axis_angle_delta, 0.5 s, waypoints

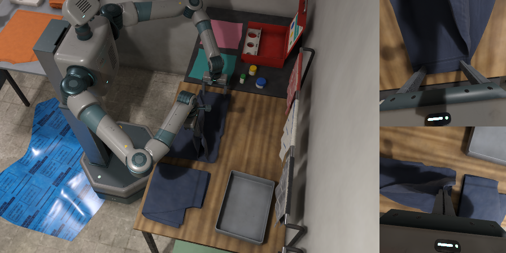R 593 -156 981, 17 0 -98, 0 -100 0, 3. L 612 224 819, 0 0 -100, -100 0 0, 109. Base. Camera 788 -1038 2436, -14 53 -84, 98 22 -2

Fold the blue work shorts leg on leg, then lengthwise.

right position: -3.0 -1.1 -2.3; rotation: 0.09 -1.00 -0.03 0.7; gripper: 0.0
left position: 0.0 0.0 -0.2; rotation: 0.36 -0.82 0.44 0.1
base: 0.0 0.0 0.0
